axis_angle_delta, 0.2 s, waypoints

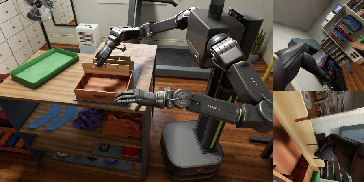R 644 -55 726, 60 -3 -80, 24 96 15, 0, tips 11 34 104, 20 44 105, 4 46 106, -8 36 47, -18 35 43. L 514 382 816, 76 -11 -64, -64 9 -76, 81, tips 13 10 103, 18 -89 104, 3 -90 105, -11 -90 102, -24 -88 86. Base. Camera 523 908 1320, -7 -76 -64, -99 11 -2

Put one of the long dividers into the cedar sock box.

right position: -0.1 0.0 -0.5; rotation: 0.72 -0.16 -0.67 1.6; thumb: 0.2 2.0 -0.9; index: -0.2 -0.9 -0.4; middle: 0.0 -1.1 -0.6; ring: 0.0 0.0 0.0; little: 0.0 0.0 0.0
left position: 0.0 0.0 0.0; rotation: 0.97 -0.17 0.17 0.1; middle: 0.0 0.0 0.0
base: 0.0 0.0 0.0
